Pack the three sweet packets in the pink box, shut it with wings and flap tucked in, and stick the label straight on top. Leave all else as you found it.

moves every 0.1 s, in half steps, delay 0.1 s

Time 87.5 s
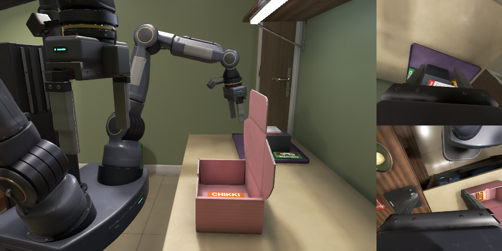C514 R465521337500600500527500596110e390473357 L548549498516599504475500597073e463474498

L568516611502486499500
L573518606502484501500
L576520599500484500500
L585526587501484498500
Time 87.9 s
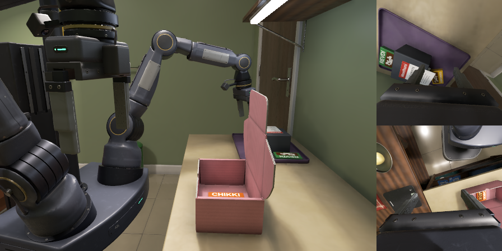C514 R465521337500600500527500596110e390473357 L562553518515599506466500594073e481482498

L594530571501484498500
L595534523501486498500
L588536482501488498500
L566526467
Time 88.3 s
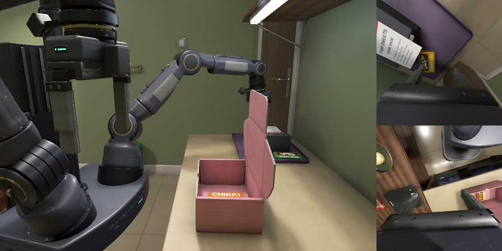C514 R465521337500600500527500596110e390473357 L584561528515599507455500589073e501501499

L540514476501496498500
L518504488
hold
hold
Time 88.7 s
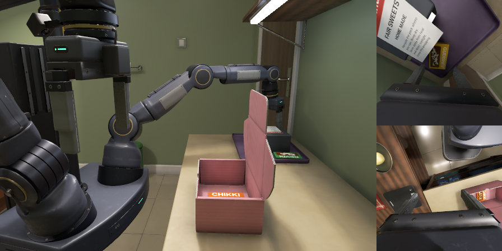C514 R465521337500600500527500596110e390473357 L590563525515599508453500588073e506507498

hold
hold
hold
L499496498
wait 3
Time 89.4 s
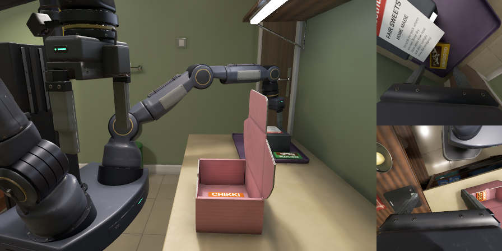C514 R465521337500600500527500596110e390473357 L590563525515599508453500588073e506506498

L498510499
L500522500
L502538501
L504552501500500500497
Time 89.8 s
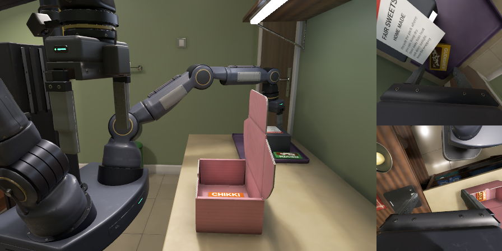C514 R465521337500600500527500596110e390473357 L590570525515599508453500588073e506507498

L504550501
L504538501
L502524501
L502516501500500500497
